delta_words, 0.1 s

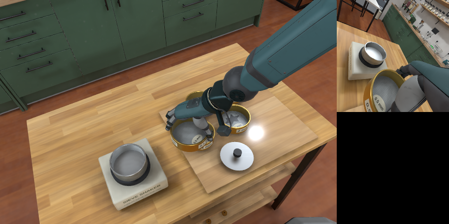R 16 584 413, 1 100 0, -92 1 39, 96, tips 15 -13 122, 21 109 123, 4 103 126. Base. Camera 763, -6 77 64, 100 7 0

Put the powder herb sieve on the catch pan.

R left 55 up 2 near 15 ccw 3 close 6t500515503i499485504m500492501 B500500500
